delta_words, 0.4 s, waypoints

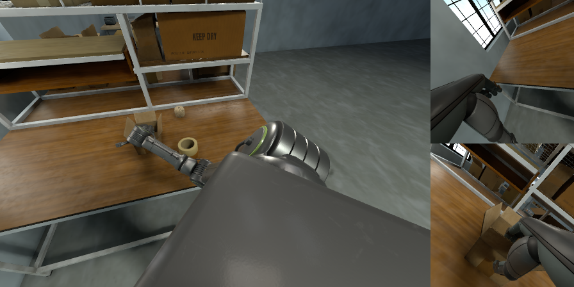R -398 646 644, -9 96 25, -35 -26 90, 29, tips 18 33 148, 25 79 149, 5 80 149, -15 80 145, -33 82 130. L -714 476 27, 0 100 0, 86 0 -50, 114, tips 18 13 147, 25 -124 148, 5 -124 149, -15 -125 145, -33 -123 122. Camera 744, 0 72 70, 100 0 0

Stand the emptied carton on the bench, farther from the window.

R down 10 near 1 cw 1 close 5t500503499i500496500m500498500r500497500l500498500 L right 0 tipaway 0
